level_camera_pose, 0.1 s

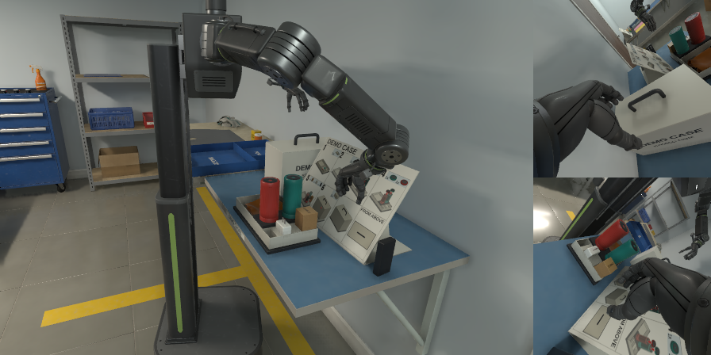R 230 347 785, 12 98 17, -61 -6 79, 43, tips 13 12 104, 17 67 105, 4 67 106, -10 68 102, -23 70 91. L 139 236 1486, 12 98 -16, -60 20 77, 72, tips 13 3 104, 18 -81 105, 3 -81 105, -10 -82 102, -23 -82 89. Base. Camera 1357, 1 36 93, 100 -3 0
R558587446512598517439494579043t500500500i500500500m500500500r500500500l500500500 L535559621512598484440520577072t500500500i500500500m500500500r500500500l500500500 B500500500

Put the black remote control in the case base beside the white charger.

R560587444510598514456491590043r500501500l500500501 L535559622512598484440520577072
